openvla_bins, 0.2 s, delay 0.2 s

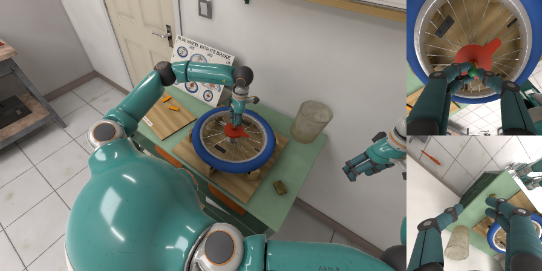R 457 109 572, 0 63 78, -99 11 -9, 40, tips 0 -29 146, 12 28 147, -12 28 147. L 141 -58 870, 1 63 78, 11 77 -62, 4, tips 0 12 145, 12 -12 147, -12 -7 145. Base. Camera 820, 0 -63 -78

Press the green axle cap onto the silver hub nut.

128 128 128 128 128 128 82 128 128 128 128 128 128 128 128 128 128 128 128 128 128 128 26 128 131 128 128 125 128 128 126 128 128 128 128
